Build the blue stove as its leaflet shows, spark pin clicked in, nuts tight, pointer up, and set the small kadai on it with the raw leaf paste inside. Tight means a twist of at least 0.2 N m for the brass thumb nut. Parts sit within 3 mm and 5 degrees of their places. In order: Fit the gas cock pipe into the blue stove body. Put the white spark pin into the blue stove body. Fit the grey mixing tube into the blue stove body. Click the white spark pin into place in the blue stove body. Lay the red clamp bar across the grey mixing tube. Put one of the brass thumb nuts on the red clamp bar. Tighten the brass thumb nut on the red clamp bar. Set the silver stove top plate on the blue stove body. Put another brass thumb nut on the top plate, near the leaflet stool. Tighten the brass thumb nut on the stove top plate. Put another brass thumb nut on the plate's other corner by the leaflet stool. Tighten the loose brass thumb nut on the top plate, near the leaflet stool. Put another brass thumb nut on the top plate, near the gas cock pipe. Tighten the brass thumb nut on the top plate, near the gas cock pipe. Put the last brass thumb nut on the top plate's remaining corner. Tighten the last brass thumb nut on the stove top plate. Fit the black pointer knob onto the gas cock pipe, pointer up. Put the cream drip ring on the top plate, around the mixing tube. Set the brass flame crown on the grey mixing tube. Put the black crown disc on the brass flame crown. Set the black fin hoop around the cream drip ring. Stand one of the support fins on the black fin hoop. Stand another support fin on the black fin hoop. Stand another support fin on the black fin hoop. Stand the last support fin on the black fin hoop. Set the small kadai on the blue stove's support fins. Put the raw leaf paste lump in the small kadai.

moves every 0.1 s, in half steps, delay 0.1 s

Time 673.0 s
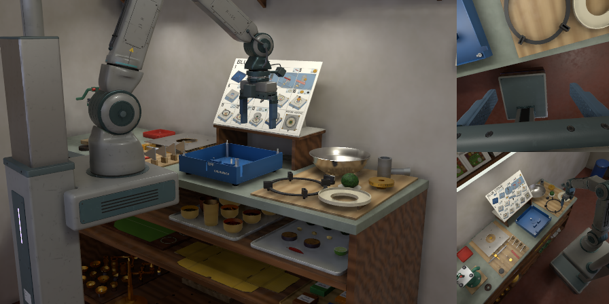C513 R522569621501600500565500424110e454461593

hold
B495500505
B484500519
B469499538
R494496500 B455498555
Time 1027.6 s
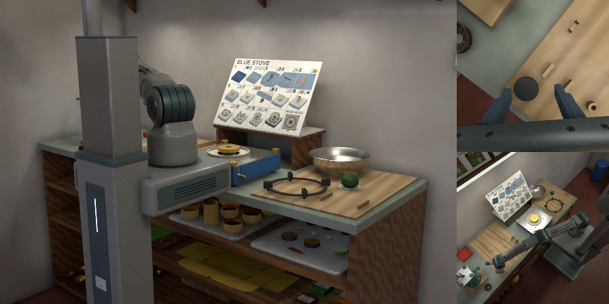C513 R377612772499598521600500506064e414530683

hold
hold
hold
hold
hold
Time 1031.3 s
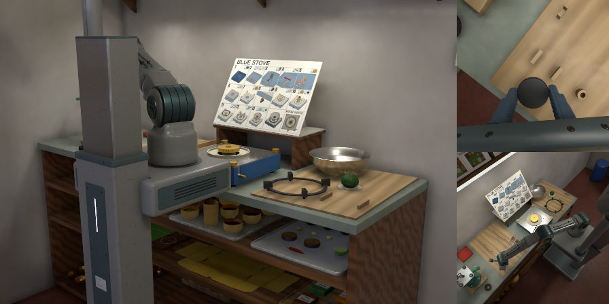C513 R385611764498598521600501506046e416514679

R617480430499498499500
R617480430
R616480431
R613480431
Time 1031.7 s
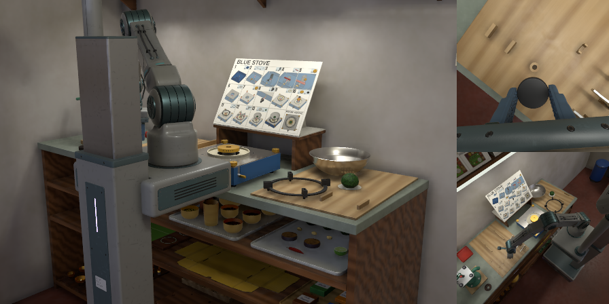C513 R409607750498598522600500507046e427494671

R615478432
R616478431500500500500
R615480432
R613480431
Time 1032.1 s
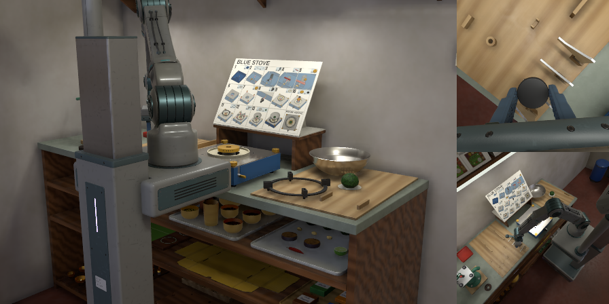C513 R432602736498598522600500507046e442481664

R613480431
R615480432500498500500
R613480434
R615480432
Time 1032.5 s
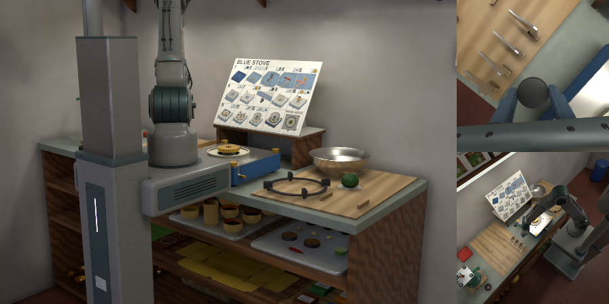C513 R456598722498598522600500508046e457472655

R612478433
R612478433
R613480434
R598488441500500500500
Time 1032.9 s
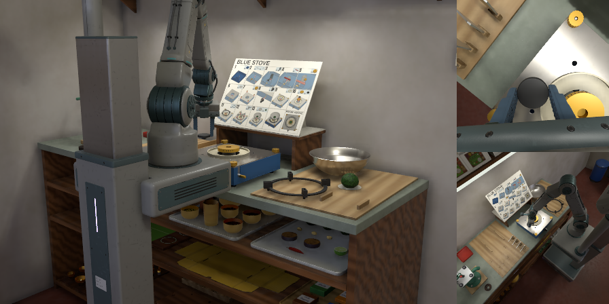C513 R480594708498597522600500508046e471466643

R570502459
R538510478
R515508493
hold
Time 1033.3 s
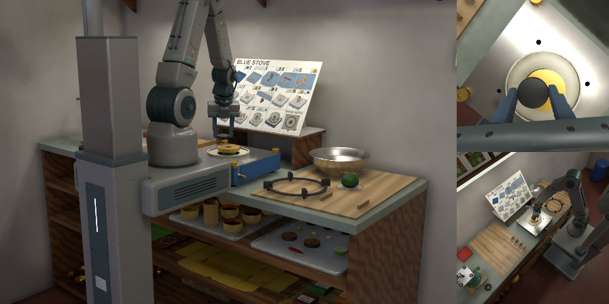C513 R495594699498597522600501508046e480465637

hold
hold
hold
R510506496
R520512494
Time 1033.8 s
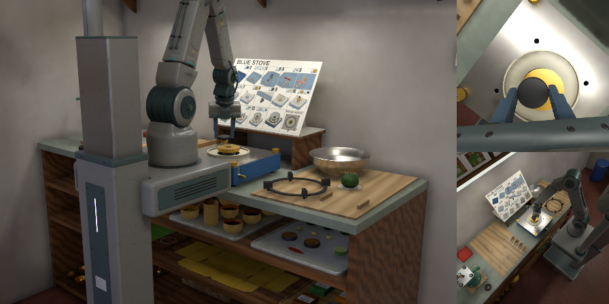C513 R496594699498598522600500508046e480465637

R522518494500502500500
R515520495499504499500
R507520496
R501518499
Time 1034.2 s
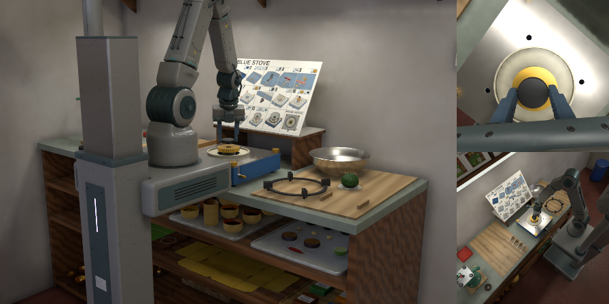C513 R499597698498598522600500507046e483467639

R501516499
R500512500
R500510500
R500508500
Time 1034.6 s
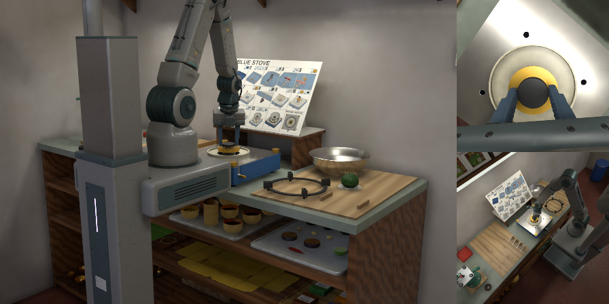C513 R500601698499598522600500507046e484469642

hold
hold
hold
hold
R500502500500500500515
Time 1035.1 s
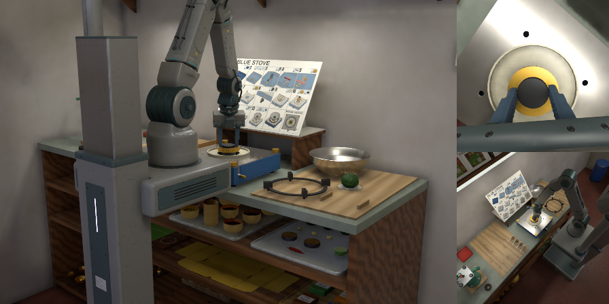C513 R500602698499598521600500507046e485469642

R500502500500500500513
hold
hold
R500486500
